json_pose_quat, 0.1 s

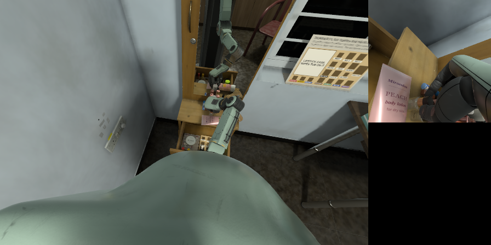R 698 -21 202, 37 -12 -92, 29 96 0, 6, tips 20 38 148, 21 74 150, 8 52 83, -14 48 74. Base. Camera 96 17 1005, 50 13 -86, 25 -97 0
{"arm": {"position": [0.698, -0.021, 0.202], "rotation": [0.193, 0.146, 0.970, -0.031], "gripper": 0.006, "thumb": [0.020, 0.038, 0.148], "index": [0.021, 0.074, 0.150], "middle": [0.008, 0.052, 0.083], "ring": [-0.014, 0.048, 0.074]}, "base": [0.000, 0.000, 0.000]}

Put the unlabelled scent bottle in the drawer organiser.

{"arm": {"position": [0.698, -0.021, 0.203], "gripper": 0.000, "thumb": [0.021, 0.050, 0.145], "index": [0.023, 0.062, 0.147], "middle": [0.008, 0.052, 0.079], "ring": [-0.014, 0.049, 0.071]}}
